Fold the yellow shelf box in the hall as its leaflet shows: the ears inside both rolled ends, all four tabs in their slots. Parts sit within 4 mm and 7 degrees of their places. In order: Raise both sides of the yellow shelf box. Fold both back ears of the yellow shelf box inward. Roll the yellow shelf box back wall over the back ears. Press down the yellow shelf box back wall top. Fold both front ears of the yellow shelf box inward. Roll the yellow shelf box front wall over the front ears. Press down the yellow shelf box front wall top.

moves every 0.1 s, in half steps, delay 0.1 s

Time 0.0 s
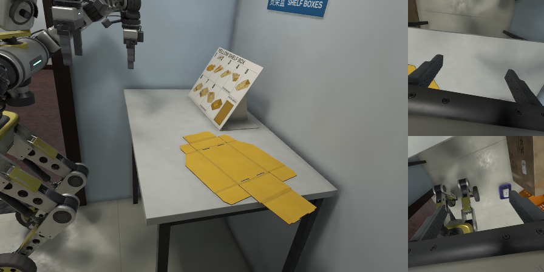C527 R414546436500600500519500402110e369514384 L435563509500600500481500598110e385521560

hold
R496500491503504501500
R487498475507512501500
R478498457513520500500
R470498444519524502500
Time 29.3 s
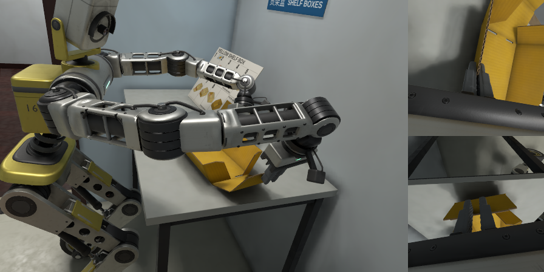C527 R547595387485592537413506451014e483555350 L539607447492578438421457456002e479558513

R468508530516504483505
R471504526512506483500
R471500522510508484517
R455504522511510481500
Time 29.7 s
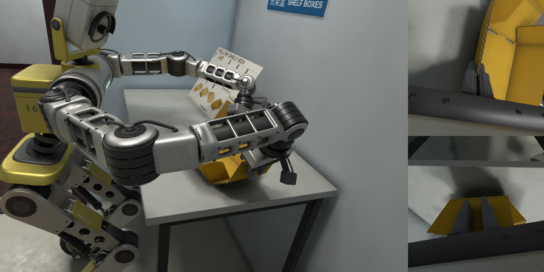C527 R541596393497589546413521455019e476558341 L539607447492578438421457456002e479558513

R437508522512514476532
R428514518512518471500
R428520518511522472533
R434528524507522479500
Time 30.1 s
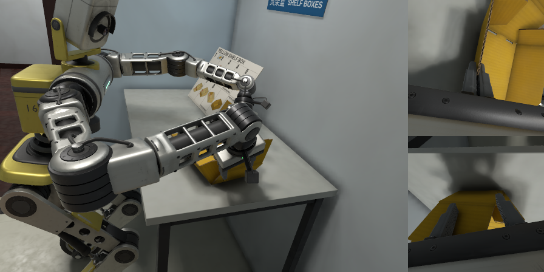C527 R529597397519584552414540467066e459562329 L539607447491578439420457457002e479558513

R449518528504522480514
R465508533503516487500 L499502498506498490500
R479500535502508495487 L496500496513498478500
R499490534500504500500 L490498494519498470500
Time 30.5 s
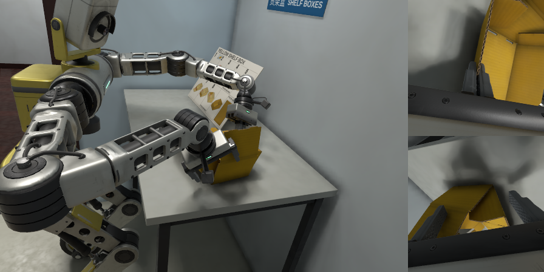C527 R518601402539578550417553482110e447565323 L539606447494579439420460456002e479557514

R513482531496502502460 L487500493521498470500
R518480527496502500500 L490500494517498476500
R515480521496502497500e530484516 L491502496512500483500
R508486516497500499500
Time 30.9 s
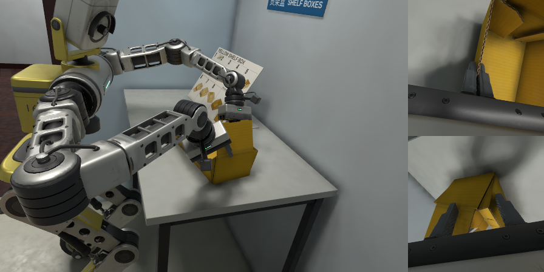C527 R520598409541578547417553484067e455562326 L536605445513585449414485452002e476546521

hold
hold
hold
hold
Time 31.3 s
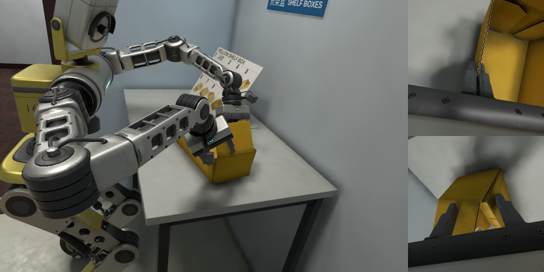C527 R521596410541579546417553484067e456562327 L536605445515586451413487452002e475546521

hold
R488502526495502498500
R477506547487506497500
R473516554486506498500
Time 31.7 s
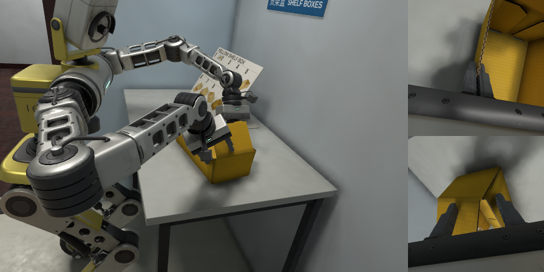C527 R519596414543580541417553484067e460560329 L536605446515586451413488452003e475546521

R477530543488504499497
R480540537487488500500 L499504494502498499500
R483544533484470504495 L499504494503498496500
R495540521480462505500e527492522 L496504491506498490500
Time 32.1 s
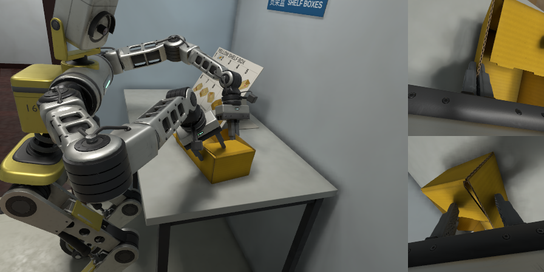C527 R515601422544582536419554476061e466559333 L536605446516586451413489452003e475545521

R506532504480462505497 L494502492509498487500e490466489
R512524492481464503500 L495502494508498489500
R511524486483464502509 L496504496505500493500
R505526479483464502500
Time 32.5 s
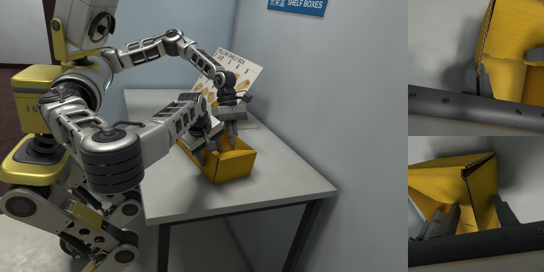C527 R516607422532588534428546449060e470558337 L535605444524586456413499450002e474540520

R497526472482464500517
R495520469480464501500
R501516470481464503512
R507512474483464502500
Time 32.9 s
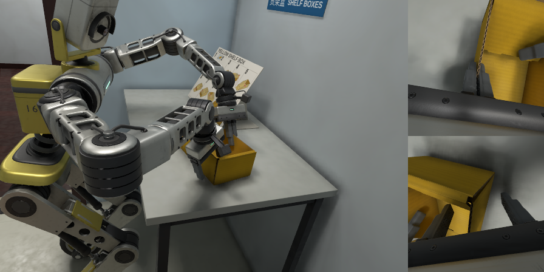C527 R516612416522593529447536423097e470559336 L535605444525586456413500451002e473539519

R510508475482464500505
R514506479482466500500
R521506483483466497500 L500504500
R521506485484466495500
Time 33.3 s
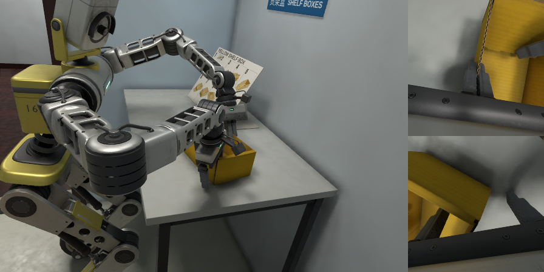C527 R518613412515596523467527410102e471559337 L534605444525586456413500451002e473539519

R523504488486466494500
R524504495486466494500
R523502502485466492489
R521500505482466491500
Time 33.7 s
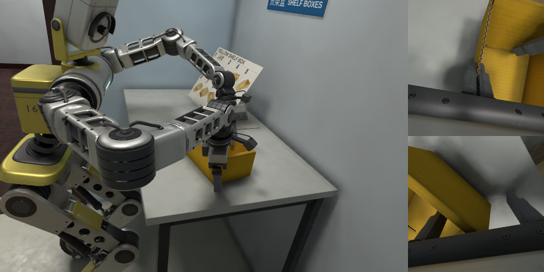C527 R523614410515598517492518402102e475558340 L535605444525586456413500451002e473539519

R521498507482466491486
R521498510483466493500
R518500509482468491488e519486524
R514500511482468491500e515482521
